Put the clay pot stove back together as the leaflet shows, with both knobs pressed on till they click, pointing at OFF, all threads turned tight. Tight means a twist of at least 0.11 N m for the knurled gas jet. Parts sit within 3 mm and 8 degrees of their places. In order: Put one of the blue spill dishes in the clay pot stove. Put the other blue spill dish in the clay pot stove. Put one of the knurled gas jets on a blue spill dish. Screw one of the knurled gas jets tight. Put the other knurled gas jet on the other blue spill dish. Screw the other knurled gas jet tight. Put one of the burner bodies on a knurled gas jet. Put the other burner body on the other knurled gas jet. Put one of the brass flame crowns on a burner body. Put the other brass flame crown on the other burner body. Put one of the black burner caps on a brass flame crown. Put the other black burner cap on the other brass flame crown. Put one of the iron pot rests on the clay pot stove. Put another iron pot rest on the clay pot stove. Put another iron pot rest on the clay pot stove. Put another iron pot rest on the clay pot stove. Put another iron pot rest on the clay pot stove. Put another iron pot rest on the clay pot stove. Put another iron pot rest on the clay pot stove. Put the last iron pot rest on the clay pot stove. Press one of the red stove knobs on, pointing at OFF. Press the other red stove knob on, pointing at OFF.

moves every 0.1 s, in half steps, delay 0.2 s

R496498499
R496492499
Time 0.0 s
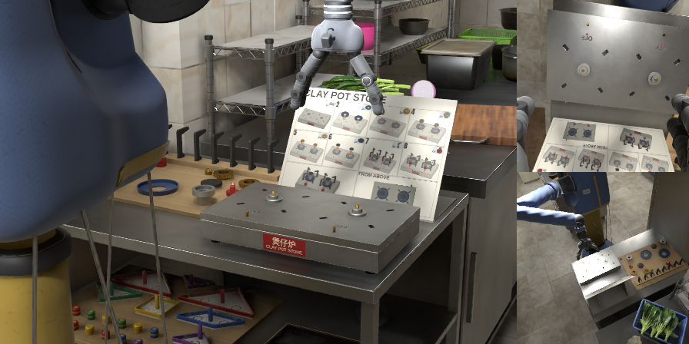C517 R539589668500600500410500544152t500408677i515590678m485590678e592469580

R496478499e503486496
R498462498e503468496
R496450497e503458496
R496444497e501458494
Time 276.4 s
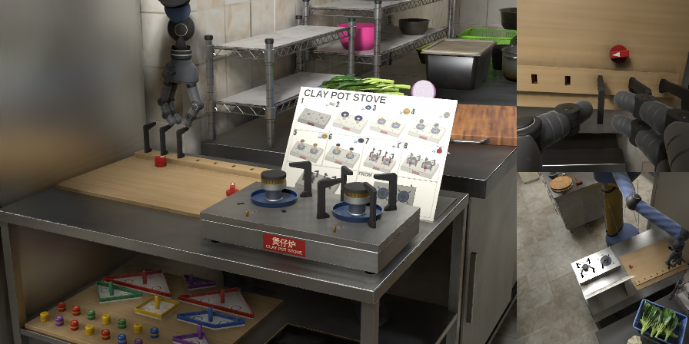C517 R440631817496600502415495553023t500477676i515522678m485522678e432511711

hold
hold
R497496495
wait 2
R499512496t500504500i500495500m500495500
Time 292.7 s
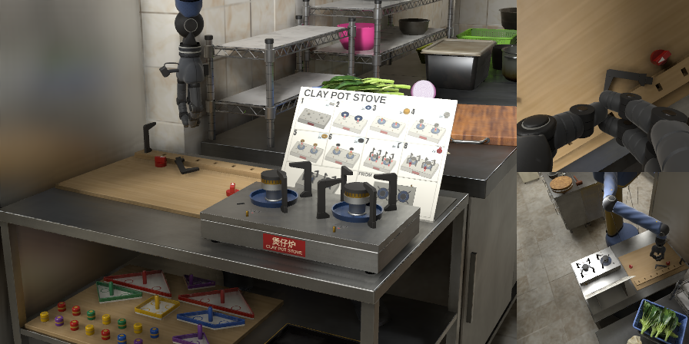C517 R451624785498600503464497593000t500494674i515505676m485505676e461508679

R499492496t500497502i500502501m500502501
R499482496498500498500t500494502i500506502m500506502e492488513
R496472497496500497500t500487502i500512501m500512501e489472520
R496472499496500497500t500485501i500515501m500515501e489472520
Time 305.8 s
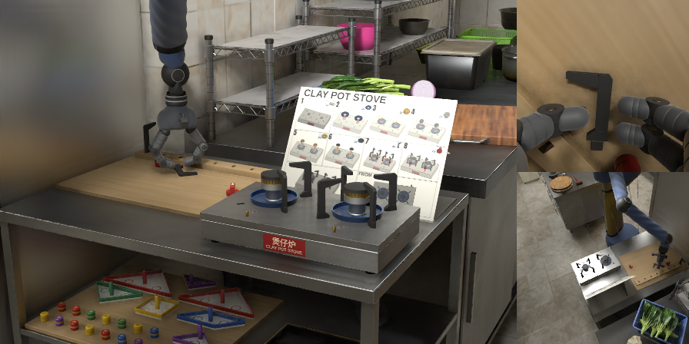C517 R440660790499600500404499472028t500474659i515524660m485524660e445514698

R498506498
R498506500
R498508500
R496508497
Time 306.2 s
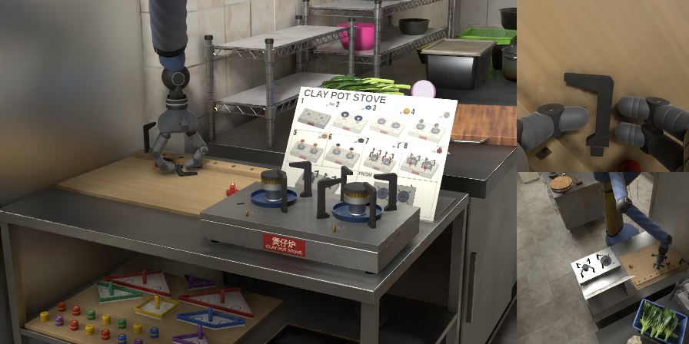C517 R440662790500600500404499472028t500474659i515524660m485524660e445516698

R497508495
R498496498
hold
R498496498
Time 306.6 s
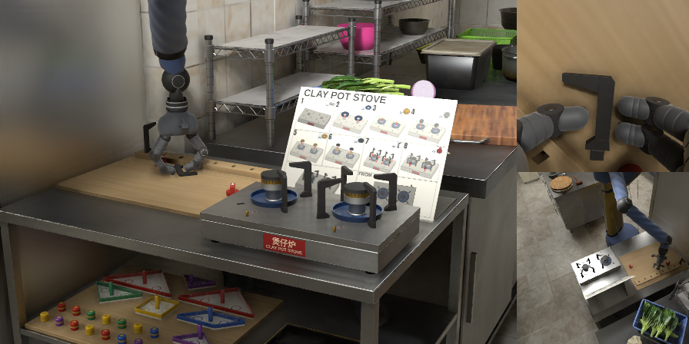C517 R440663790500600500404500472028t500474658i515524660m485524660e444516698

hold
hold
hold
Rt500507500i500495500m500495500
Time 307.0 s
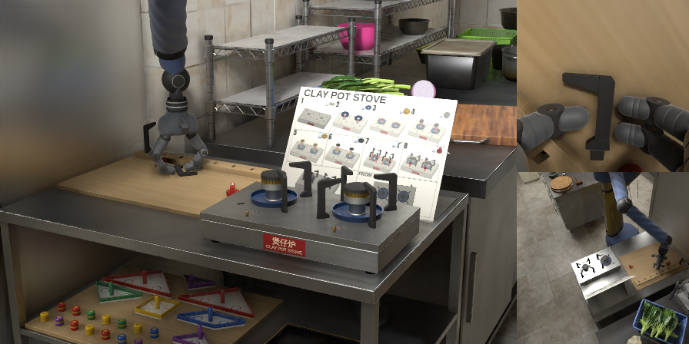C517 R440663790500600500404500472028t500474659i515525660m485524660e444516698

hold
R498498498i500495500
Rt500503500i500495500m500495500
Rt500502500i500495500m500495500
Rt500502500i500495500
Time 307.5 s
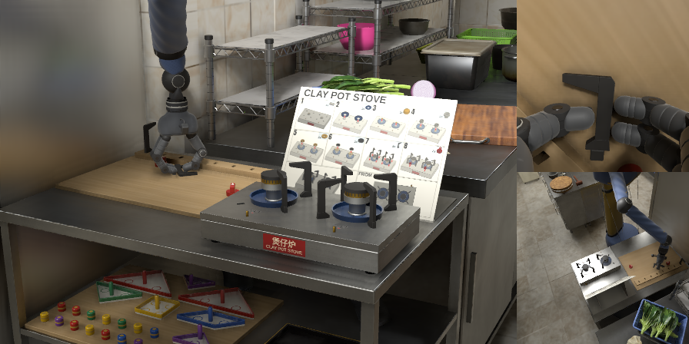C517 R440663790500600500404500472015t500481659i515519660m485518660e444516698

Rt500503500i500501500m500501500
R498500498t500502498i500497498m500498499
Rt500507495i500493496m500493496
R496498497t500512492i500488494m500488494
Rt500512492i500488494m500488494
R498498498t500513493i500488495
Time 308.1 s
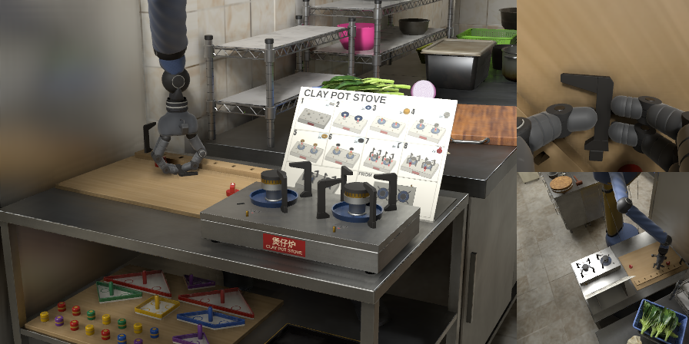C517 R440663790500600500404500472010t500483657i515515659m485515659e444516698

Rm500489495
hold
R498500498
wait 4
R498498498
hold
hold
R498474498
R499450496
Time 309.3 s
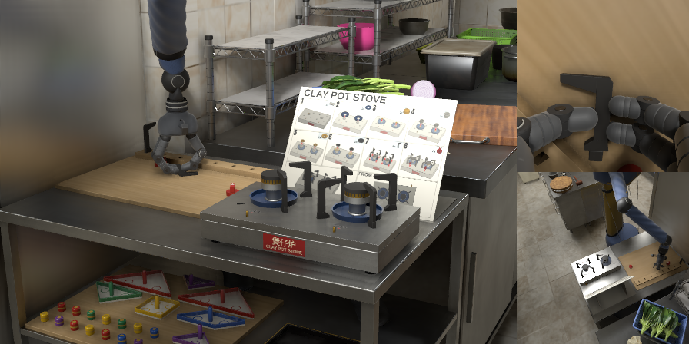C517 R440663790500600500404500472009t500483658i515515659m485515659e444516698

R504428490t500514492i500488494m500488494
R507416483
R512416474
R520424465500502500500
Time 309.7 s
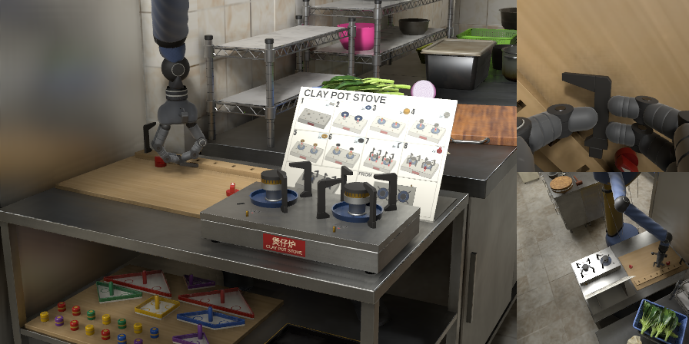C517 R441650789500600500404500472009t500483659i515514660m485514659e450509693

R528436454e535468459
R531446444498502500500e533470455
R536458437498502500500
R539466433498504500500t500515490m500489495
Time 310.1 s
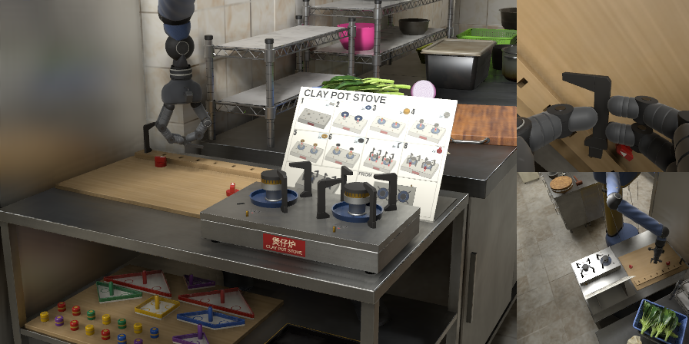C517 R447636779500600501404500473009t500483659i515514660m485514659e459501682

R539478429
R539482429500504502500
R541484430
R542484428500504500500
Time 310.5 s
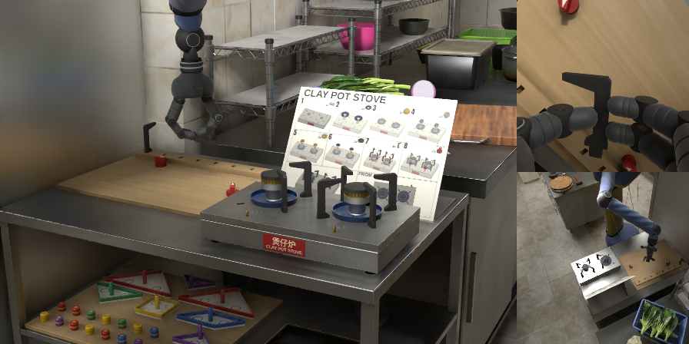C517 R457631763500600500403500476009t500483659i515514660m485514659e468498666

R540486427498504500500e524492439
R539488429498504500500
R541486430500506500500
R542486428500506500500
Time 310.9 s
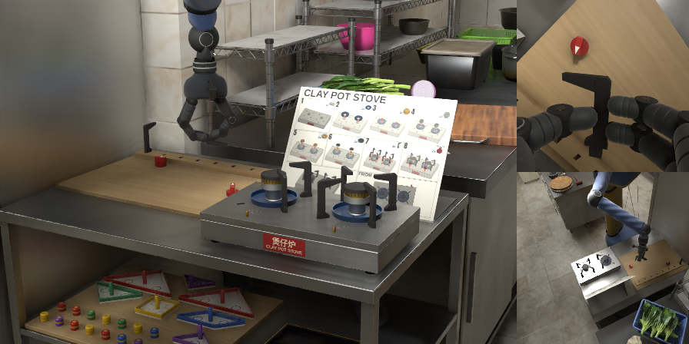C517 R465629750500600500402500478009t500483659i515514660m485514659e475497651

R542486428500504500500
R541486430498504500500
R542486428498506500500
R539486429500506500500
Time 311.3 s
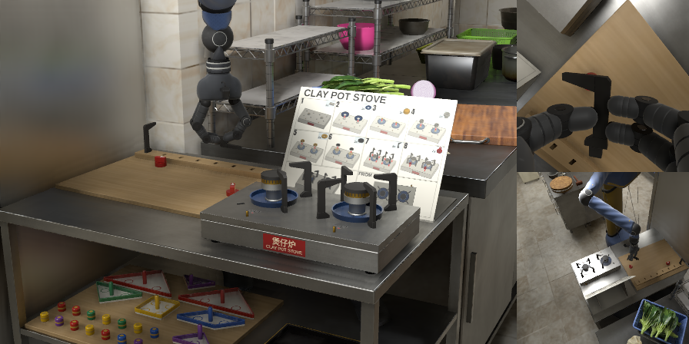C517 R475627734500600500402500482009t500483659i515514660m485514659e479497635

R540486427500504500500
R540486427500504500500
R541486430498506500500
R541486430498506500500
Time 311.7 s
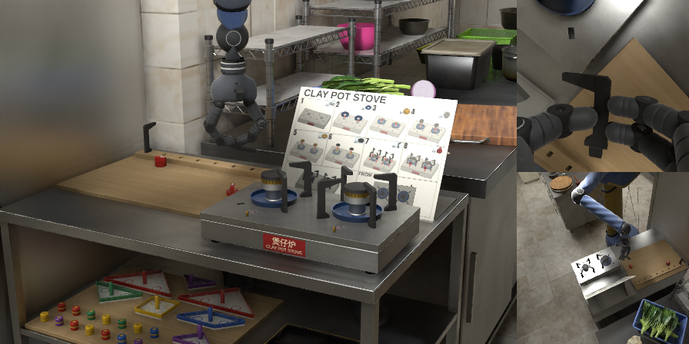C517 R486625717500600501401500486009t500483659i515514660m485514659e482497618

R541486430500506500500
R537488433500506500500
R521490457
R506494485
